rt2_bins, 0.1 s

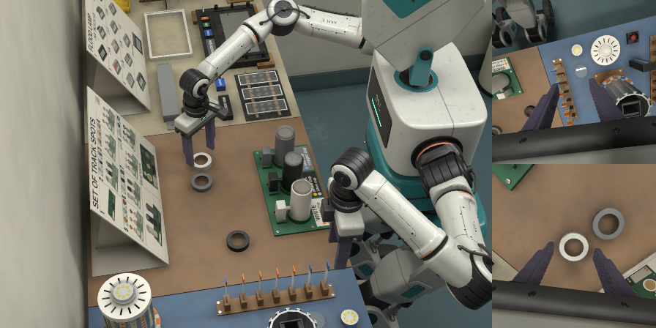R 586 -150 44, -1 0 -100, 71 70 0, 74. L 310 370 267, 0 0 -100, 0 100 0, 57. Base. Camera 570 1162 1422, -6 -67 -74, -100 9 0

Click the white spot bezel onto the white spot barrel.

0 128 128 128 128 128 128 107 128 128 128 128 128 128 142 128 128 128
